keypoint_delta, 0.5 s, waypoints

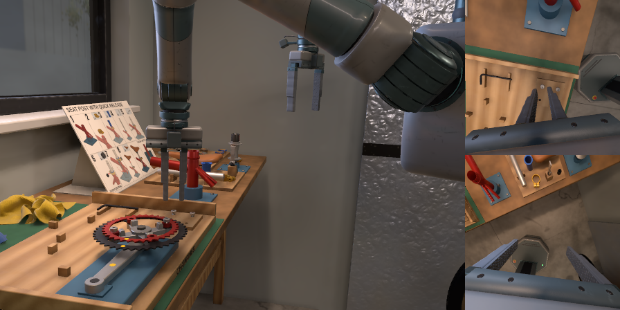R 225 71 1251, 0 100 0, 68 0 73, 128. L -131 276 935, 0 100 0, 99 0 13, 26. Camera 1158, 1 18 98, 100 -4 0

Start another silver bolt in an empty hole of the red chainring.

R500500499 L500516503496500510500500493
